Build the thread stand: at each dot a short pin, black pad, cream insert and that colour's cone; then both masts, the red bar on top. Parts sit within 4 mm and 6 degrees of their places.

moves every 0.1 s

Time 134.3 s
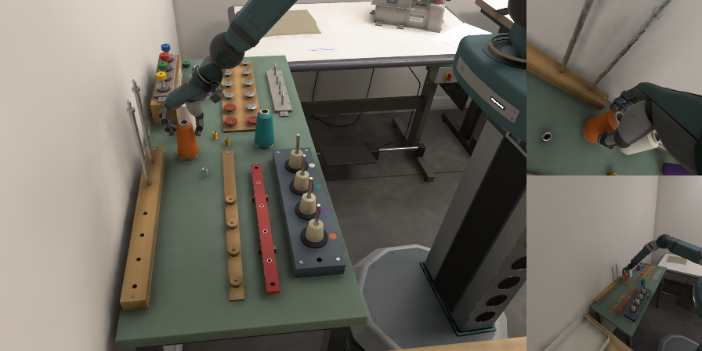C542 R452648460500600500401500512046t515518625i523579626m503580625e546536453

Rt501510500i501493500m500493499
Rt501510499i500493499m500494499
Rt501510499i500493499m500494499
Rt500510499m500494498
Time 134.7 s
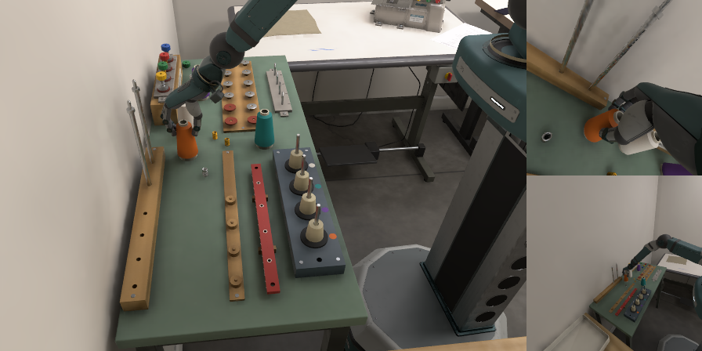C542 R452648460500600500401500512034t517525625i524574625m503574624e546536453

Rt499510499i499493499
Rt499511499
hold
hold
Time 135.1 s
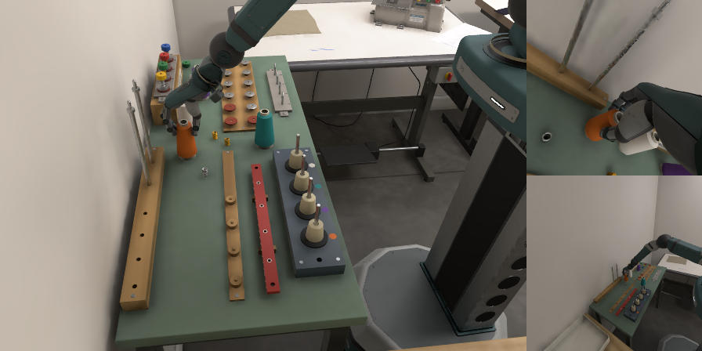C542 R452648460500600500401500512032t515526626i523573625m503573624e546536453

R501493499
R503484497
R510477490500498500500
R519475482500497500500
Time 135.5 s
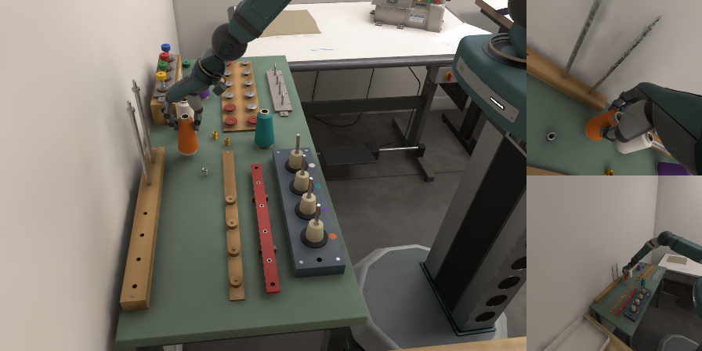C542 R455642457500600500401500510032t515526626i523572625m503573624e548531452

R528477472500496500500
R534480466500495499500
R537482463500494499500
R538482461500493499500
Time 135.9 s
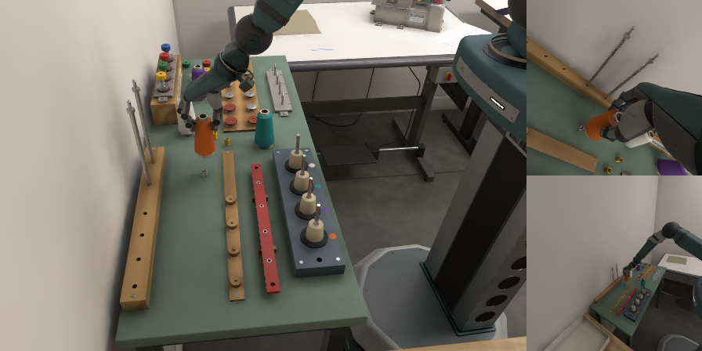C542 R469633444500600500400500503031t515526626i523572625m503573624e555516446

R539483461500493499500
R539483461500493499500
R538483460500493499500
R538483460500492499500
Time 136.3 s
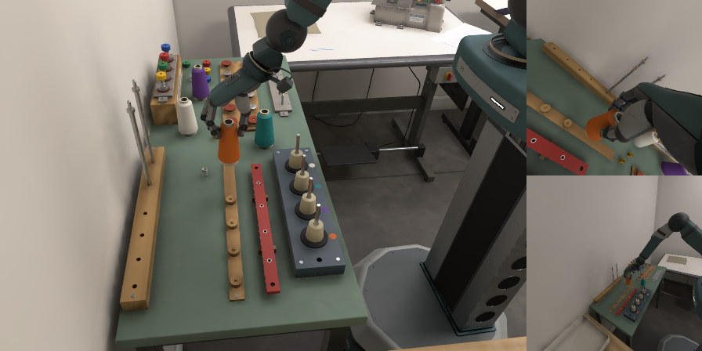C542 R485626428500600500400500492031t515526626i523572625m503573624e565504439

R538483460500491499500
R538483460500491499500
R538483460500491499500
R539483459500491499500
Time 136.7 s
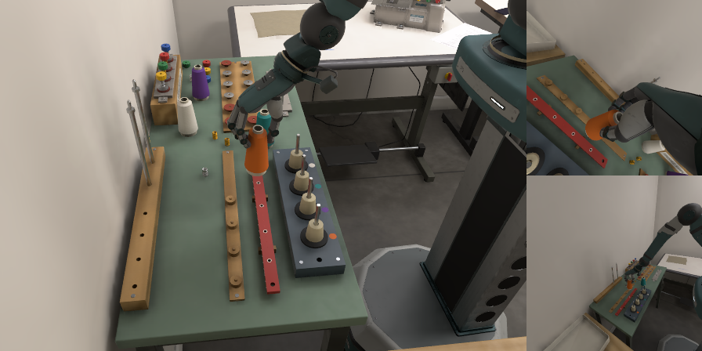C542 R501620413501600500402501479031t515526626i523572625m503573624e575495433

R539483459500490499500
R538482459500489499500
R538483460500489499500
R538484460500489499500
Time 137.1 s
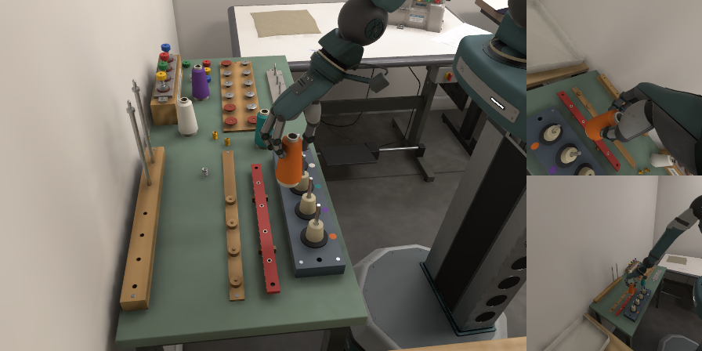C542 R516613397501600500406501465031t515526626i523572625m503573624e588488429

R536490462500489499500
R531497467500490499500
R520507477500494499500
R509513488
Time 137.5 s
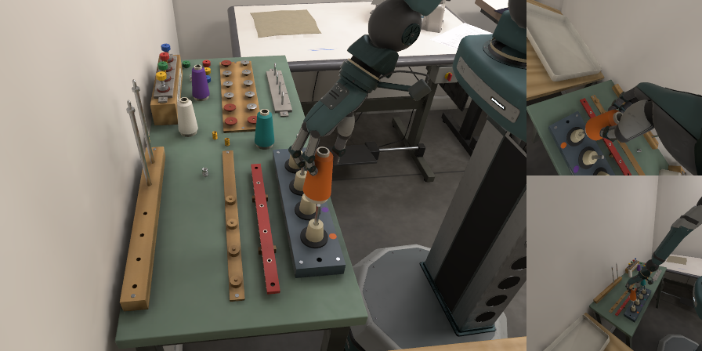C542 R527613387502600501411502454031t515526626i523572625m503573624e594486426

R503511495
R501504498500500500500
R501500499
R500499499500500500500
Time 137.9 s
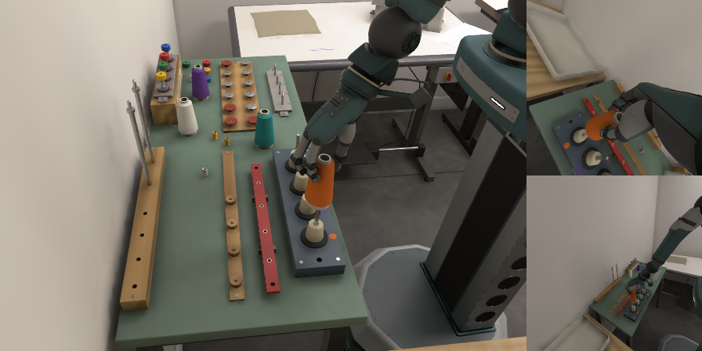C542 R527615386503600501411502454031t515526626i523572625m503573624e592487425

hold
R500503500500501499500
R500505500500502498500
R500508500500502498500
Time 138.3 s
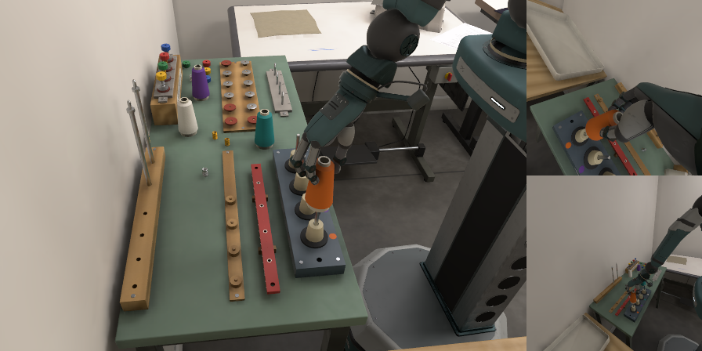C542 R527616386505600500411504455031t515526626i523572625m503573624e591488424

R500511500
R500517500
R500523500
R500528500
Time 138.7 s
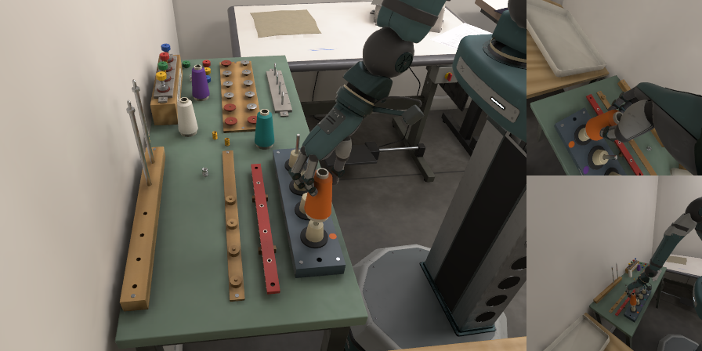C542 R527624386505600500410505456031t515526626i523572625m503573624e586491422

R500530500
R500530500
R500528500
R500522500
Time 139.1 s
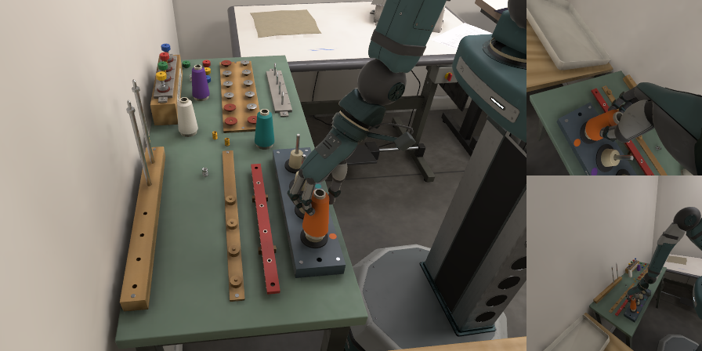C542 R527636386505600500410505456031t515526626i523572625m503573624e577499417

R500515500
R500507500
hold
hold
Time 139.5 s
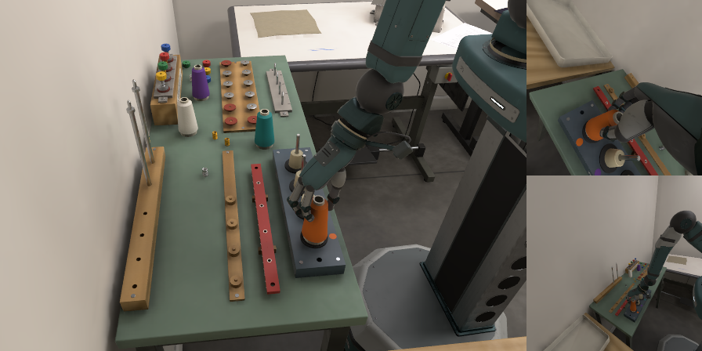C542 R527639386505600500410505456031t515526626i523572625m503573624e574502415

Rt500507499i500496499m500497499
Rt500502500i500499500m500499500
Rt500499500i500501500m500501500
Rt500497499i500504500m500503500
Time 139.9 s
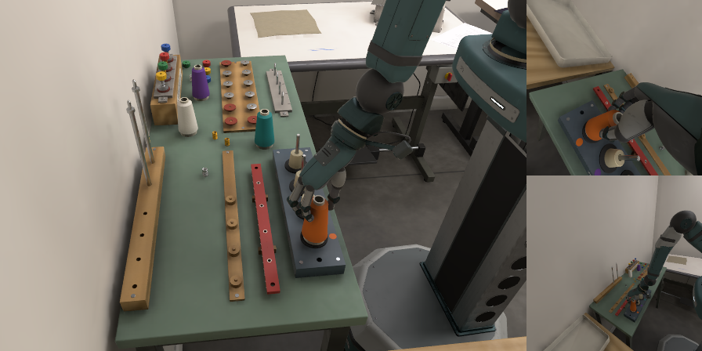C542 R527639386505600500410505456034t515524626i523573625m503574624e574502415

Rt500495499i500505500m500505500
Rt500482498i499514500m500515501
Rt500486499i499510500m501512501
Rt500491499i499503500m501505501
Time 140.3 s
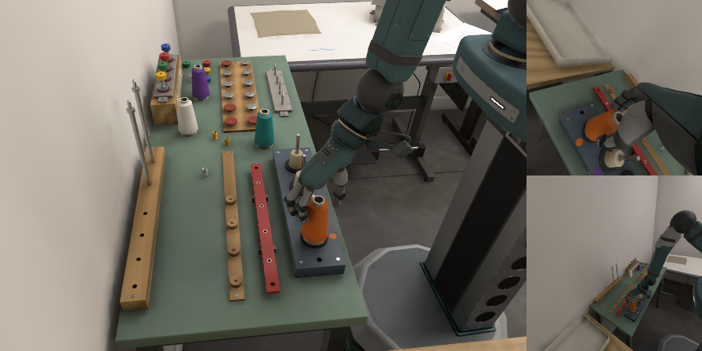C542 R527639386505600500410505456061t515510625i522585625m503587625e574502415

Rt500499500i499498500m501496501
hold
Rt500501500
hold
hold
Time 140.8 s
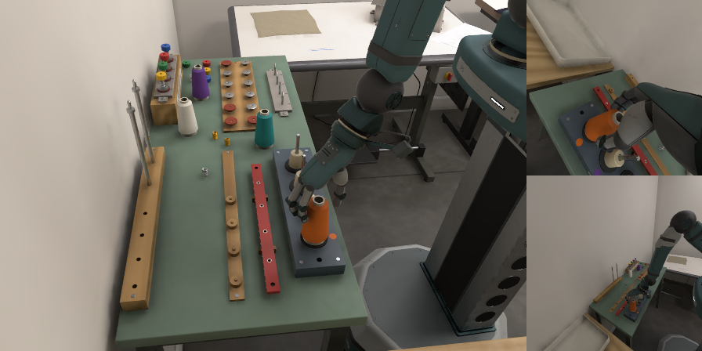C542 R527639386505600500410505456057t515511625i521583625m504582626e574502415

R500491501t500498500i500503500m500503500
R499480502
R496470509500502500500t500498500
R492468518500505500500
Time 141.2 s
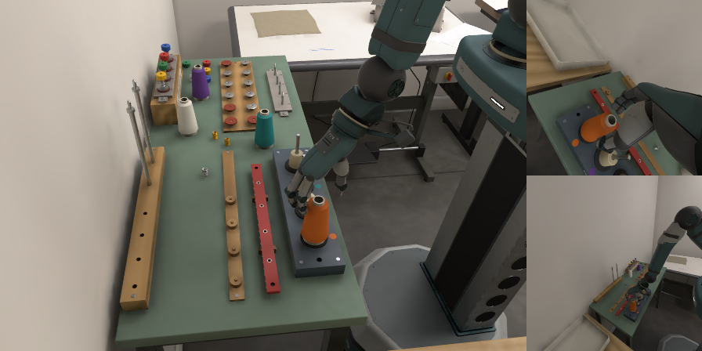C542 R527632387505600500410504457061t515509625i522586625m504585626e578497418

R484479533500509500500
R477494545500512500500
R473503552500514500500
R472504554500514501500
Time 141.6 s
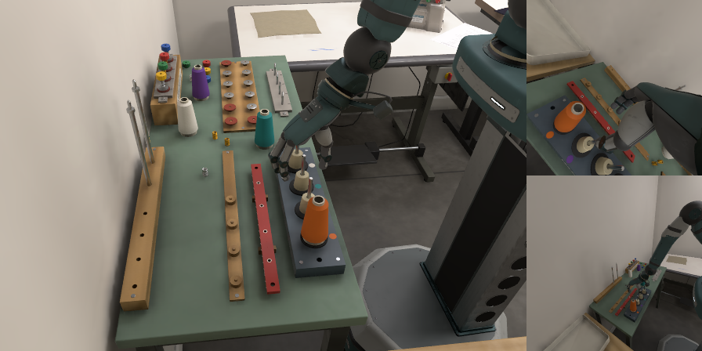C542 R518627403505600499404504471062t515509625i522586625m504585626e579494427

R473504555500514501500
R473504555501513501500
R472504555501513500500
R473504555501513500500
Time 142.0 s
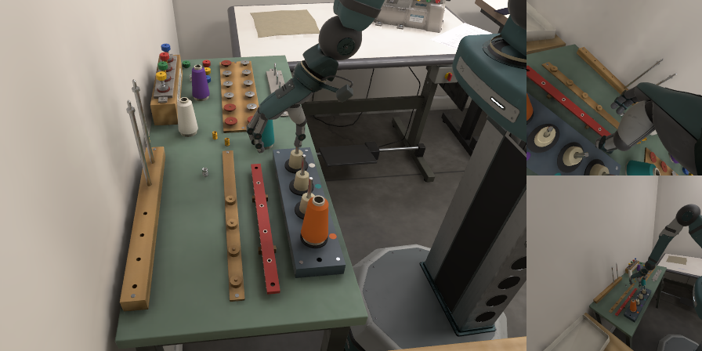C542 R507629424504600499401504490062t515509625i522586625m504585626e573497436

R473503556501512501500
R473503555501512501500
R473503555501511501500
R473504555501511501500
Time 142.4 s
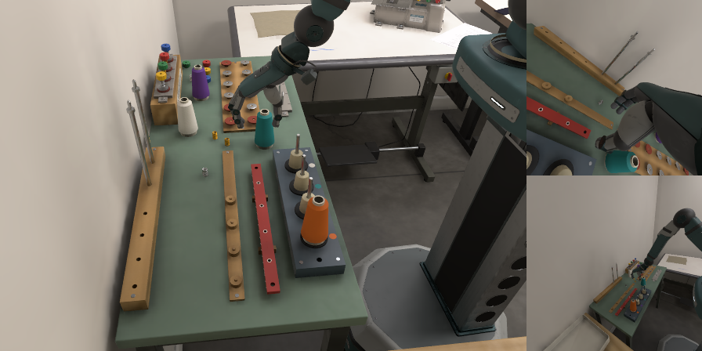C542 R496630445503600498400503507062t515509625i522586625m504585626e568501446

R474504555501510501500
R474503554501510501500
R474503554501509501500
R474503554501509501500
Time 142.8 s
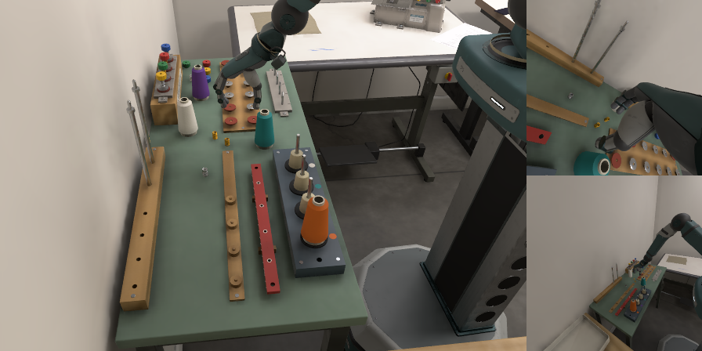C542 R485631467502600498402502521062t515509625i522586625m504585626e563507456

R474503554501508501500
R474503554501508501500
R474504554501508501500
R474504553501507501500
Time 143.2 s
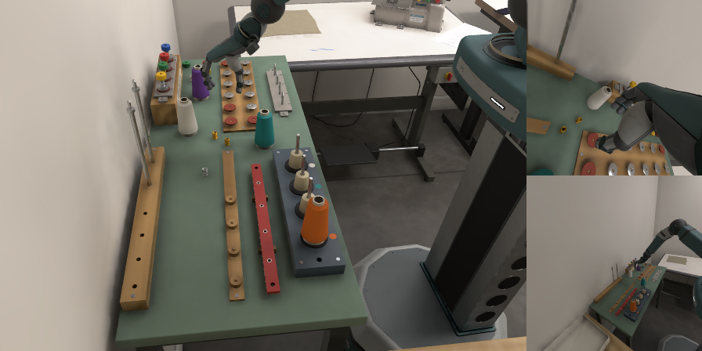C542 R474633489502600499405502532062t515509625i522586625m504585626e559515465

R474503553501507501500
R474503552501506501500
R474503552501506501500
R474503552501506501500
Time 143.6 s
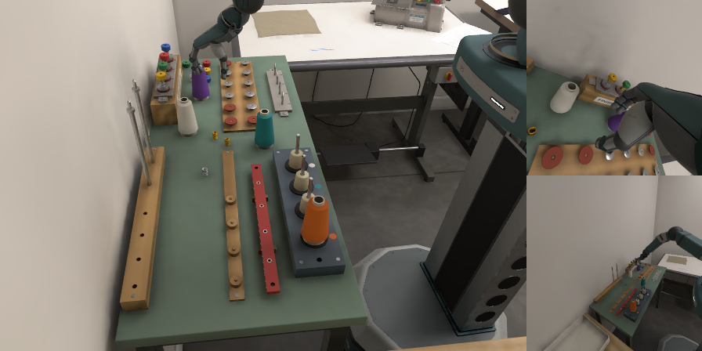C542 R463634510501600499408501540062t515509625i522586625m504585626e555528474

R475503551501505501500
R477503546501504501500
R483503535501503501500
R488502524501502501500
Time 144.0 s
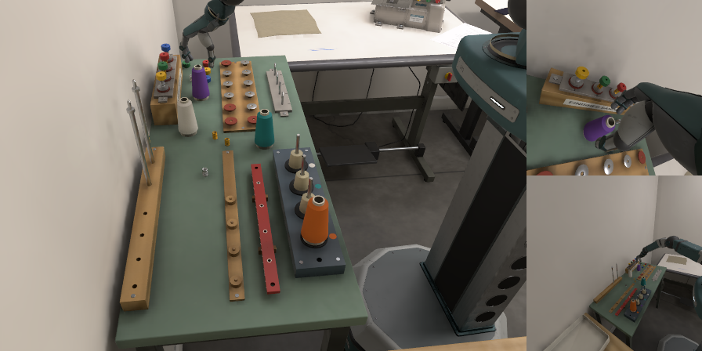C542 R454636528501600500411501546062t515509625i522586625m504585626e552546482

R494500512
hold
R500500500
hold
R500502500
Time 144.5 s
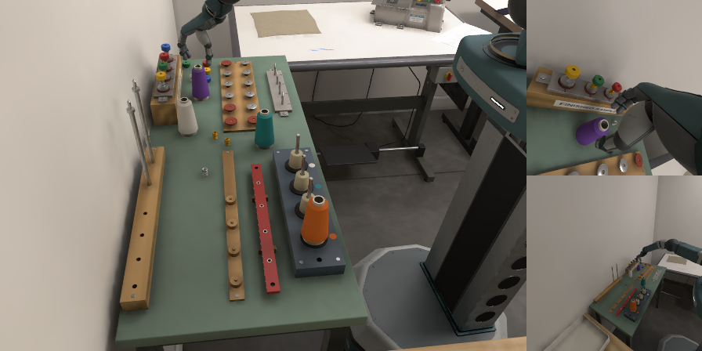C542 R452636531500600500412500547062t515509625i522586625m504585626e552550483

R500508500
R499516500
R499521500
R500522500
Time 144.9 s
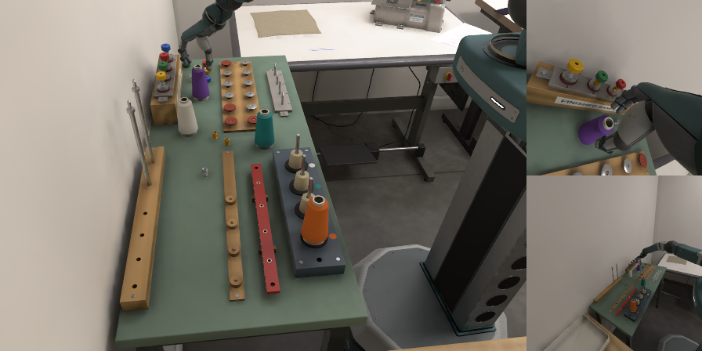C542 R452641532500600500412500547062t515509625i522586625m504585626e551555483

R500520500
R500517500
R500511499
hold
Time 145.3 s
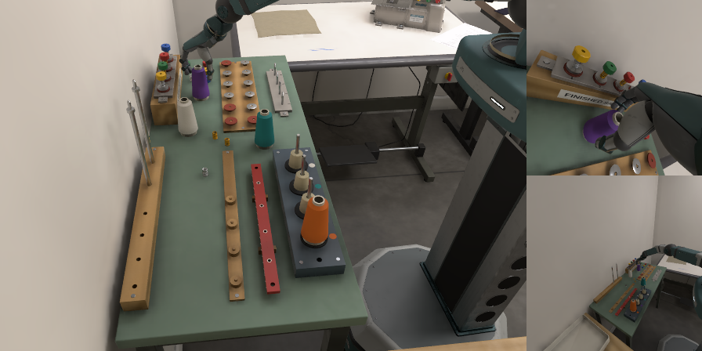C542 R452648531500600500412500547062t515509625i522586625m504585626e551561483

hold
R500500500
hold
hold
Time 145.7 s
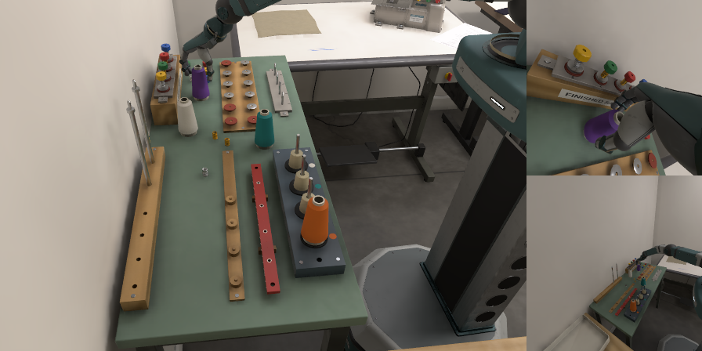C542 R452648531500600500412500547062t515509625i522586625m504585626e551561483

Rt501507500i500494500m500494500
Rt501510500i501496500m499497501
Rt500510500i502493500m499493499
Rt500510500i502493500m500493499
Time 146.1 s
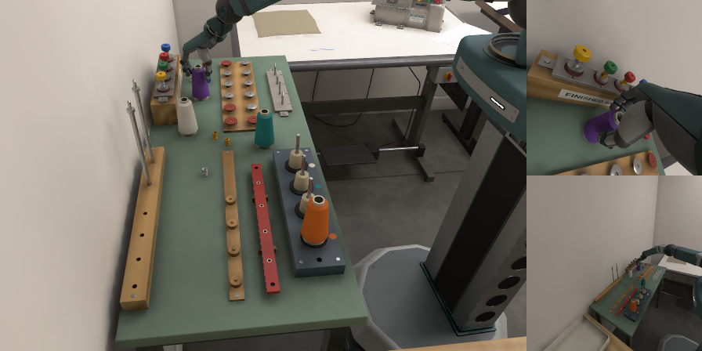C542 R452648531500600500412500547046t516518625i523580625m503579626e551561483

Rt501510500i501493500
Rt501510499i500493499m500494498
Rt501510499i499493499m500494498
Rt500510499i499493499m500494498
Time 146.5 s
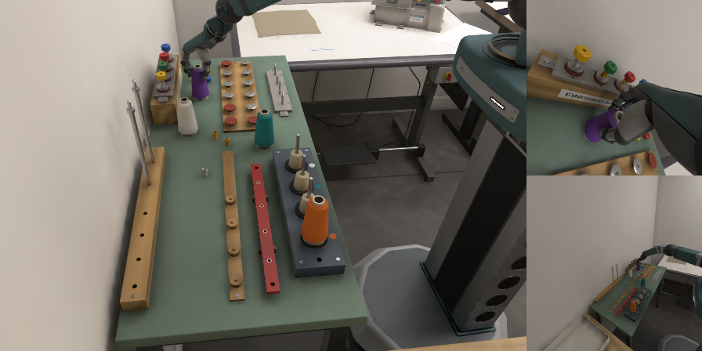C542 R452648531500600500412500547034t516525625i523573625m503574624e551561483

Rt499510498m500494498
Rt499510498i499493499
Ri499494499
hold
